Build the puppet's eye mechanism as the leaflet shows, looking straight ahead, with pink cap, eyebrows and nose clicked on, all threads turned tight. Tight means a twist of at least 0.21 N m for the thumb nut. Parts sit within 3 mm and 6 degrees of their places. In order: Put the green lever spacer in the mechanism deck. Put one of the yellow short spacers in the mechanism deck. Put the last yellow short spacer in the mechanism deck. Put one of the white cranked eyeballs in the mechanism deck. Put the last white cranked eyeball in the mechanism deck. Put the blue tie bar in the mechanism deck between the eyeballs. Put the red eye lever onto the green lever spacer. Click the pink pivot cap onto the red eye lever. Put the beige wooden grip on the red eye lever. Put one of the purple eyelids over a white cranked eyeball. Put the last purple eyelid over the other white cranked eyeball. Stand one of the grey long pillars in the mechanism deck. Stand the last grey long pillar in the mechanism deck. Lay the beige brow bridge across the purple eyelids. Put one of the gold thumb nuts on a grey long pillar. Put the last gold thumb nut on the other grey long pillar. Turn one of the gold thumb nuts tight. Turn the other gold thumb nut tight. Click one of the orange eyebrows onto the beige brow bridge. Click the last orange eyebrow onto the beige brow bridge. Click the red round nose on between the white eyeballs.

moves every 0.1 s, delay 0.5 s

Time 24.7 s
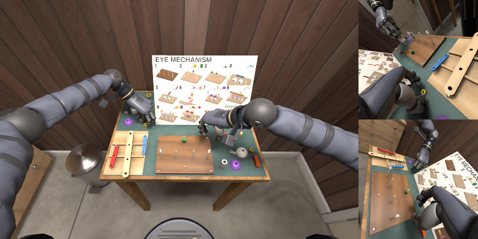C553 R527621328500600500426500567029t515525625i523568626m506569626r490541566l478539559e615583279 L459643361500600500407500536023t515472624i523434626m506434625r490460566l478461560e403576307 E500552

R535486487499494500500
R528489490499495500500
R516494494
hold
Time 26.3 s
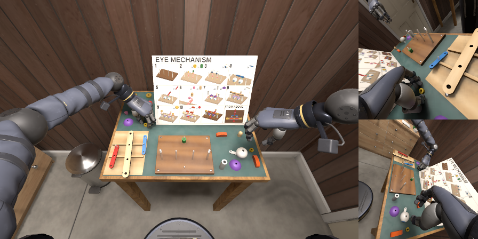C553 R559608316500600500414500551029t515525625i523568626m506569626r490541566l478539559e634556247 L459647361500600500407500536023t515472624i523434626m506434625r490460566l478461560e404577307 E500552

Lt500495500i500506500m500505500
Li500506500m500505500
Lt500496500i500507499m500505500
Lt500496500i500507499m500505500
Lt500498500i500504500m500505500
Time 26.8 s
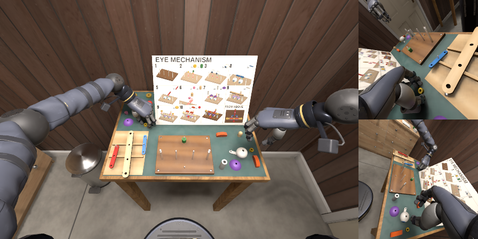C553 R559608316500600500414500551029t515525625i523568626m506569626r490541566l478539559e634556247 L459648362500600500407500536022t515472624i523435626m506435625r490460566l478461560e404578307 E500552

Lt500499500i500501500m500501500
Lt501495499i499502499m500502499l501500499
Lt501490497i499504498m500503498r500500497l501500498
Lt501487496i499506498m500505497l501500497
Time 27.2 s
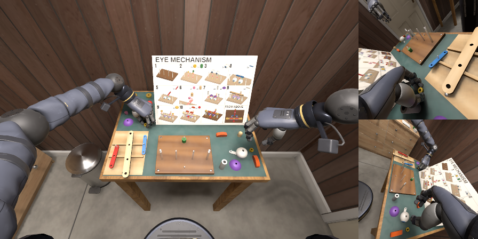C553 R559608316500600500414500551029t515525625i523568626m506569626r490541566l478539559e634556247 L459648362500600500407500536011t515467624i524441626m506441626r490460566l478461560e404578307 E500552

L500499500i499506498r500500497
L500491499i499507498m500506498r500500497l501500497
L502481497r500500497
L512475486r500500497l500500498
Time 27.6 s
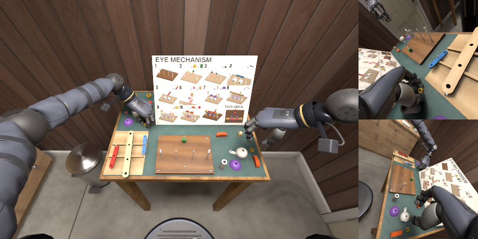C553 R559608316500600500414500551029t515525625i523568626m506569626r490541566l478539559e634556247 L459648362500600500407500536009t515467625i524442626m506443626r490460565l479461559e404578307 E500552

L524474472r500500497l500500498
L531477462
L533481459t502488496r500499498l500499498e487491495
L534483459e492491498
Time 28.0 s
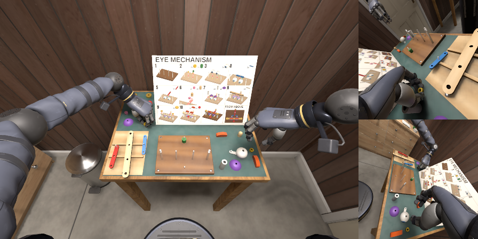C553 R559608316500600500414500551029t515525625i523568626m506569626r490541566l478539559e634556247 L459645361500600500407500536008t515466624i524443626m506443625r490460562l479461556e404577306 E500552

L534484460e497494500
L534484459t501489497r499499499l500499499e499494501
L533484459
L531485462
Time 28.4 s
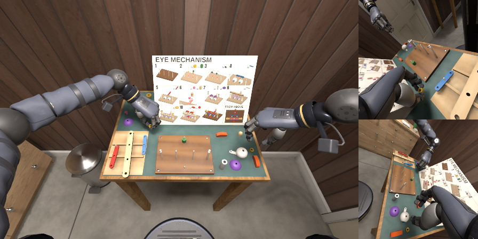C553 R559608316500600500414500551029t515525625i523568626m506569626r490541566l478539559e634556247 L469635349500600500407500536008t515466624i524443626m506443626r491460559l479461553e397573304 E500552

L528488467r500499499l500499499
L520496477
L511504486
L504505494
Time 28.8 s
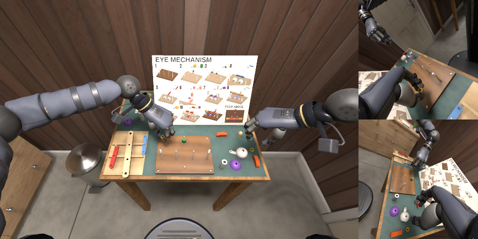C553 R559608316500600500414500551029t515525625i523568626m506569626r490541566l478539559e634556247 L483628331500600500407499536008t515466624i524443626m506443626r490459557l479459552e394570303 E500552

hold
hold
L500500500
hold
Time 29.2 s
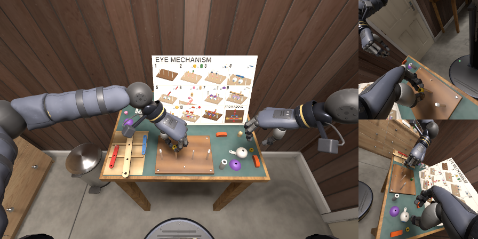C553 R559608316500600500414500551029t515525625i523568626m506569626r490541566l478539559e634556247 L493625319500600500407500536008t515466624i524443626m506443626r490458556l478458551e397569306 E500552

hold
L501501500
L501503500
L500505500
L500506500
L500505500
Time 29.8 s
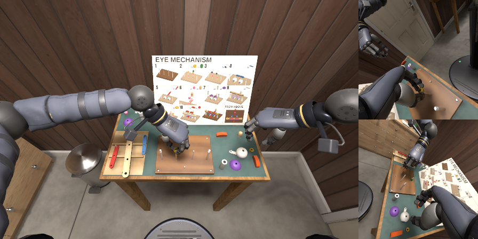C553 R559608316500600500414500551029t515525625i523568626m506569626r490541566l478539559e634556247 L494626318500600500407500536008t515466624i524443626m506443626r490458556l478458551e398570306 E500552

hold
hold
hold
L500507500
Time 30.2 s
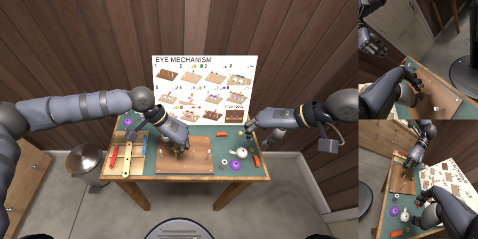C553 R559608316500600500414500551029t515525625i523568626m506569626r490541566l478539559e634556247 L494627318500600500407500536008t515466624i524443626m506443626r490458556l478458551e398571306 E500552

L500515500
L500523500
L500526500e504509499
L500525500
L500521500
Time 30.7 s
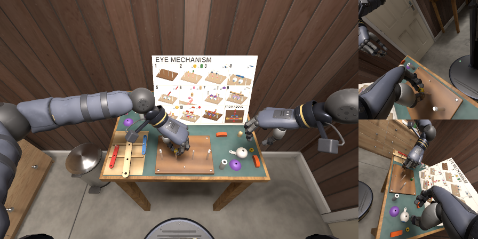C553 R559608316500600500414500551029t515525625i523568626m506569626r490541566l478539559e634556247 L494628318500600500407500536008t515466624i524443626m506443626r490458556l478458551e398571306 E500552

L499515500
L500509500
hold
hold
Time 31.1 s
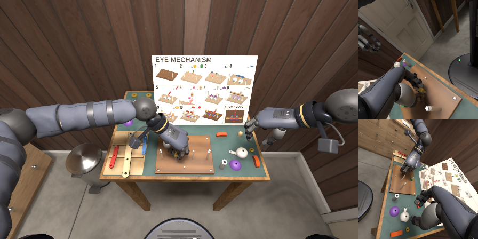C553 R559608316500600500414500551029t515525625i523568626m506569626r490541566l478539559e634556247 L494638318500600500407500536008t515466624i524443626m506443626r490458556l478458551e400575305 E500552

hold
R502497501500506500500t500504499i500498499m500498499 Lt501494499i499504499m500503499r500499500
R504497503500513500500t501509498i500495499m500496499r500500499l501500499 Lt500499500i500501500m500501500r500500499
R505505505500523500500t500503500i500498500m500499500r500500501l501500500 Lt500501500i500498500m500498500r500501500
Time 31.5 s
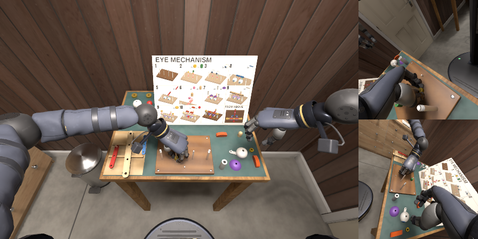C553 R559608316500600500414500551029t515525625i523568626m506569626r490541566l478539559e634556247 L494644318500600500407500536008t515466624i524443626m506443626r490458556l478458551e400578304 E500552

R507515506500531500500t500504499i500498499m500498499r500500499l501500499 Lt500502500i500497500m500497500r500501500
R508520507500534500500t500497501i500501501m501500501r500500501l500500501 Lt500503499i500496499m500496499
R508521508500534500500i500501500m501499500 Lt500507499i500491499m500491499r500501502l500501501
R508522508501535500500 Lt500505500i500493500m500493500r500501503l501502505
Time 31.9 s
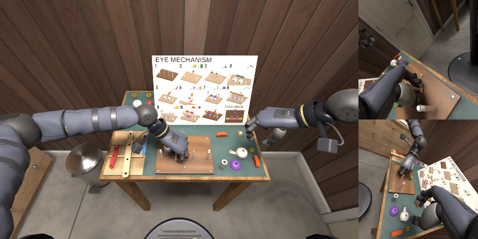C553 R560607316500600500417500556026t515527624i523567625m506568625r490541566l478539559e634555246 L494644318500600500407500536009t515467625i524443626m507443626r490458556l478458551e400578304 E500552

R508522508501535500500 L499498500t500503500i499495500r500501507l500501504
R508521508500535500500 L499487500l501502504
R508521508500535499500 L500473500l500501504
R508522508500535499500e488531524 L499460500r500500502l501501504
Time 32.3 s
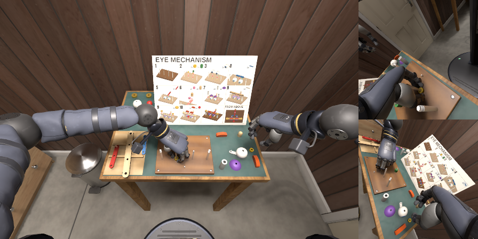C553 R564615319500600499455500589022t515529624i523566625m507566625r490541566l479539559e634556245 L494644318500600500407500536018t515471624i524438625m507438625r490459556l478459551e400578304 E500552

R508523508500535499500 L495453500500498501500r500500502l500500503
R508522508500535499500 L482457499500492500500r500500502
R508522508500535500500 L467467499500486500500e464477480
R507521507500532500500 L455478498499482500500e457480469
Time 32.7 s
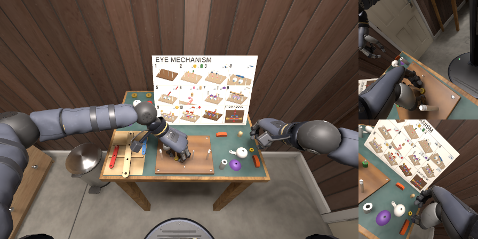C553 R567623322500600500499500600023t515528625i523566625m507566625r490541566l478539560e633562249 L494640318500600500407500536025t515473624i524433625m507433626r490460563l479461556e400577304 E500552

R505520506500528499500 L450485498499479500500e455484460
R504518504500520499500 L449489499500478500500r500500501e457486454
R503516502500511499500 L449489499500479500500
R502509500500505500500 L449489498500479500500
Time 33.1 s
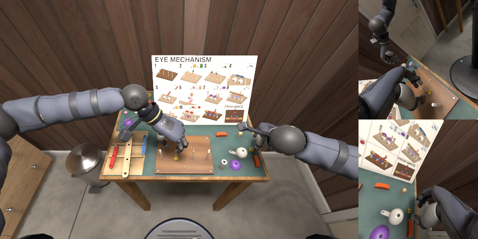C553 R570633325500600500548500588023t515528625i523566625m507566625r490541566l478539560e627576258 L489622318500600501404500529025t515473624i523433625m507433626r490460565l479461559e394569304 E500552

R500503500500501500500 L450489498500478500500
L449489498500478500500
R500499500 L450489499500479500500
L458491499499483500500
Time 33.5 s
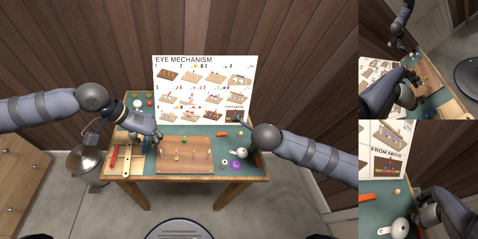C553 R573642328500600500577500564023t515528625i523566625m507566625r490541566l478539560e620588265 L465615318500600500400500494025t515473624i523433625m507433626r490460566l479461560e371560282 E500552

L468493499499487501500
L482496500500492501500
hold
hold
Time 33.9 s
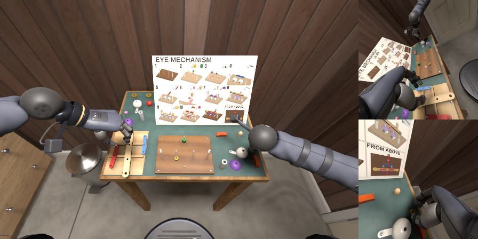C553 R573643328500600500577500563023t515528625i523566625m507566625r490541566l478539560e619588266 L446611317501600501406501466025t515473624i523433625m507433626r490460566l479461560e362555264 E500552

hold
R500503499
R500507498
R500511498
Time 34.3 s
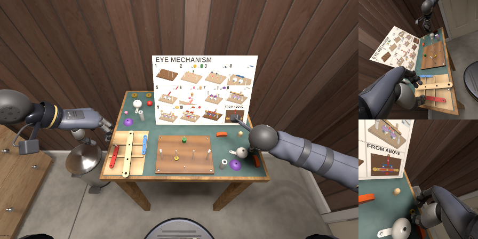C553 R573643328500600500577500563023t515528625i523566625m507566625r490541566l478539560e619588266 L434608317500600500413500451025t515473624i523433625m507433626r490460566l479461560e358552250 E500552

R500512499
R499509500
R500505500
hold
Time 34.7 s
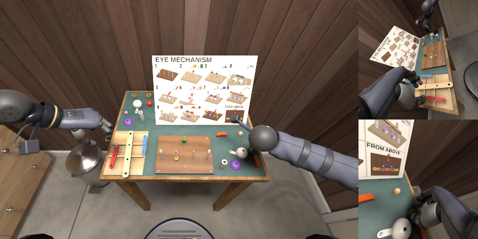C553 R573643328500600500577500563023t515528625i523566625m507566625r490541566l478539560e619588265 L434608317500600500413500451025t515473624i523433625m507433626r490460566l479461560e358552250 E500552

R500501499
hold
hold
R500501500t499505500i500496500m500495500
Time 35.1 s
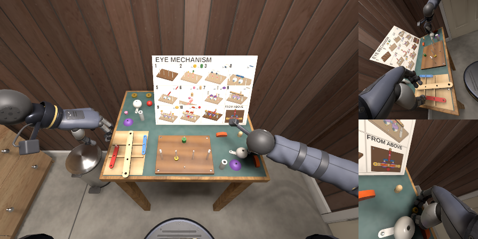C553 R573648328500600500577500563023t515528625i523566625m507566625r490541566l478539560e619590265 L434608317500600500413500451025t515473624i523433625m507433626r490460566l479461560e358552250 E500552

hold
Rt499505500m500495500
Rt500506499i500496500m500495500
Rm500495500
Rt500505500i500496500m500495500
Rt500500499i500496500m499500500
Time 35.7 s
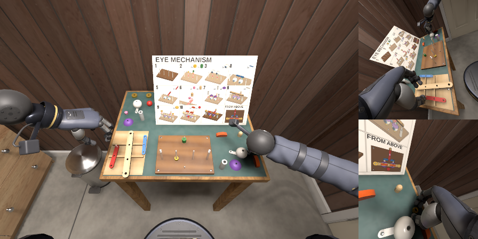C553 R573648328500600500577500563021t516529625i523565625m507565625r490541566l478539560e619590265 L434608317500600500413500451025t515473624i523433625m507433626r490460566l479461560e358552250 E500552

Rt500501500i500499500m499499500
Rt500506498i500499499m499497498r500500499
Rt501511497i499498499m500495498r500500497l501500498
Rt501513496i499496498m500494497
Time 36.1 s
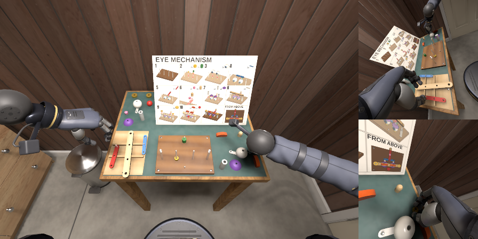C553 R573648328500600500577500563011t515533624i523560625m507558626r490541566l478539560e619590265 L434608317500600500413500451025t515473624i523433625m507433626r490460566l479461560e358552250 E500552

Rr500500497l501501497
R500495500i499495498r500500497
R500486500l501500497
R494475499500495500500t500510497r500500497l500500498
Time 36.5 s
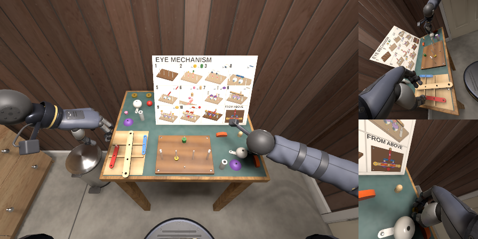C553 R573648328500600500577500563010t515533625i524559625m506557626r490541566l478539560e619590265 L434608317500600500413500451025t515473624i523433625m507433626r490460566l479461560e358552250 E500552

R484468498500484500500
R475470496500475500500r500501497l500500498e506485504
R469478494500470500500e505487504
R466485493500468500500r500501497l500501498e504491502
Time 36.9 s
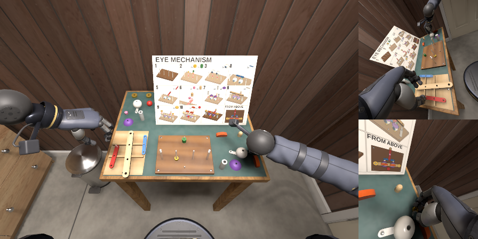C553 R573647327500600500577500563008t515535624i523559625m506557625r490541562l479540556e619590265 L434608317500600500413500451025t515473624i523433625m507433626r490460566l479461560e358552250 E500552

R465488494500466500500
R465489494500466500500
R466489494500467501500r500501499l500501499 L500500500
R466489494499467501500
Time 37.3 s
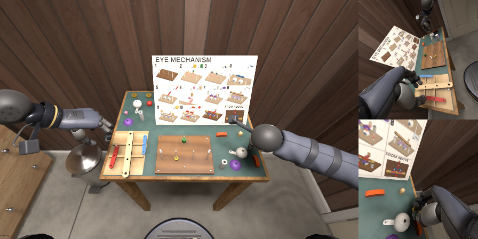C553 R565634326500600500558500581008t515535624i523559625m506557625r490541559l479540554e621584266 L434608317500600500413500451025t515473624i523433625m507433626r490460566l479461560e358552250 E500552

R466489494499466500500
R465488494500466500500
R465488494500467501500e496494514
R466489494500467501500e494492517
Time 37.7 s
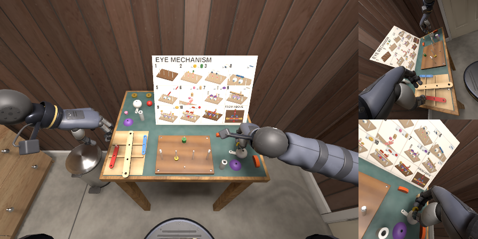C553 R552630324501600500518500598008t515535624i523559625m506557625r490542557l478541552e622582267 L434608317500600500413500451025t515473624i523433625m507433626r490460566l479461560e358552250 E500552

R466488494500467501500
R466489494500467500500
R466490494500466500500
R469496495500469501500
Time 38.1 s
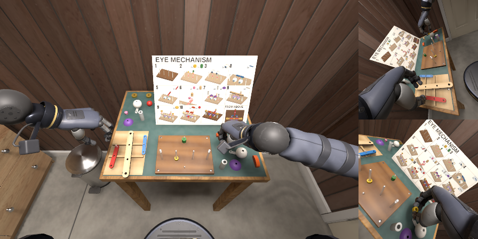C553 R537625322501600500468500595008t515535624i523559625m506557625r490542556l478541551e621581271 L434608317500600500413500451025t515473624i523433625m507433626r490460566l479461560e358552250 E500552

R474508496499475501500
R483517496499483500500
R493519498
R499515499
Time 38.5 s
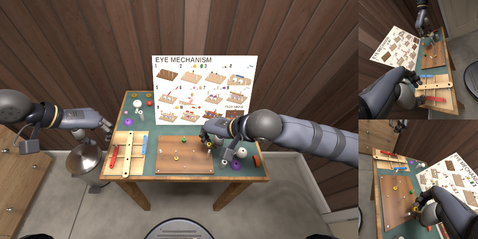C553 R522620319501600500427500568008t515535624i523559625m506557625r490542556l478541551e617578280 L434608317500600500413500451025t515473624i523433625m507433626r490460566l479461560e358552250 E500552

hold
R501501500
hold
Rt499510497m500495498r500501499
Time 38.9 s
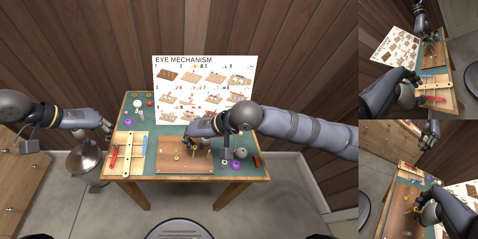C553 R511622317501600500407501537008t515535624i523559625m506557625r490542556l478541551e610580287 L434608317500600500413500451025t515473624i523433625m507433626r490460566l479461560e359552250 E500552

R501500501
R501500502
R501501502
R500503501
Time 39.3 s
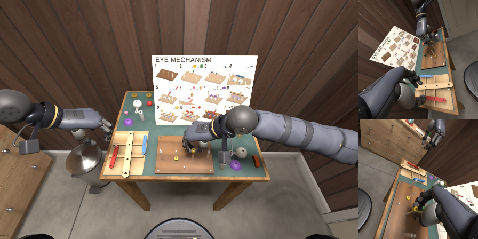C553 R510626317500600500407500536008t515535624i523559625m506557625r490542556l478541551e609582287 L434608317500600500413500451025t515473624i523433625m507433626r490460566l479461560e358552250 E500552

R500505500
R500506500
hold
hold
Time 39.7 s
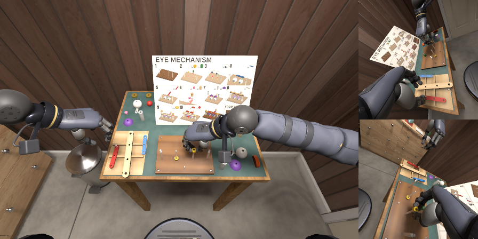C553 R511626318500600500407500536008t514535624i523559625m506557625r490543556l478541551e610582287 L434608317500600500413500451025t515473624i523433625m507433626r490460566l479461560e358552250 E500552

hold
R500507500
R500516500
R501523500
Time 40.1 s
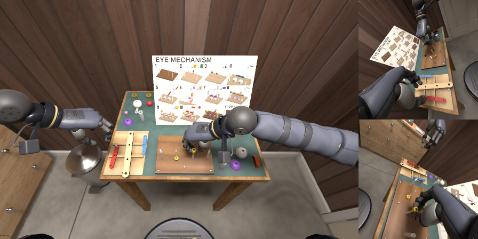C553 R511628318500600500407500536008t514535624i523559625m506557625r490543556l478541551e610582286 L434608317500600500413500451025t515473624i523433625m507433626r490460566l479461560e358552250 E500552

R501526500
R500525500
R500521500
R500515500
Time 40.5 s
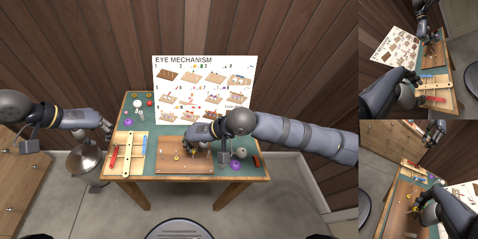C553 R511629318500600500407500536008t514535624i523559625m506557625r490543556l478541551e610583286 L434608317500600500413500451025t515473624i523433625m507433626r490460566l479461560e358552250 E500552

R500509500
R500504500
hold
hold
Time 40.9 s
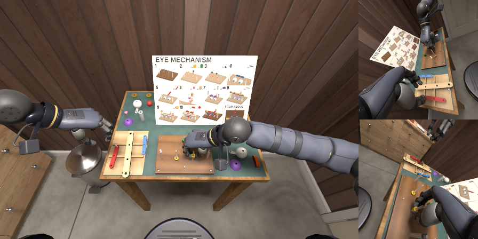C553 R511640318500600499407501536008t514535624i523559625m506557625r490543556l478541551e609587284 L434608317500600500413500451025t515473624i523433625m507433626r490460566l479461560e358552250 E500552

Rt501508498i499496499m500496498 L501496508500495499500t500505500i500496500m500495499
Rt500503499i500499499m500498499 L502494518499488498500t500513500i500487500m500487499
Rt500499500i500501500m500501500 L504501531499479496500m500488500
Rt500498500i500502500m500502500 L506512542499472495500
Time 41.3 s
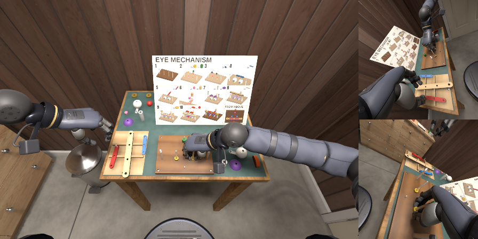C553 R511644318500600500407501536008t514535624i523559625m506557625r490543556l478541551e608589283 L434608317500600500413500451025t515473624i523433625m507433626r490460566l479461560e358552250 E500552

R500500501t500497500i500503500m500503500 L506518546499469495500
R500497501t500496500i500504500m500504500 L506518547500468495500e511511534
R500486500t500494500i500506500m500508500r500498504l500499501 L506518547500468495500e513510536
R500473499i500503501m500506500l501498505 L506517547500468495500e516516536
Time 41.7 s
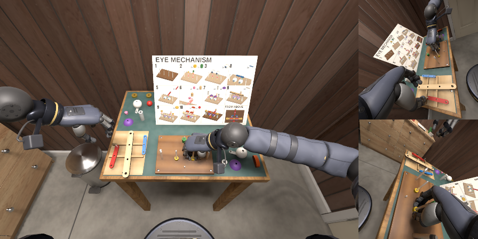C553 R511644318500600500407500536009t514535624i523559625m507557625r490543556l478541551e608589283 L435607321501600500417501444036t515478624i524428625m507428625r490460566l479461560e359552252 E500552

R502460500t501498500i500502501r500498507l500499504 L506518547500467495500e520520537
R505453500r500500504l500499503 L506519547500467495500e524520538
R518457500500502500500r500500502l500500502 L506518547500467495500
R533465499500503500500r500500502 L507518546500467496500
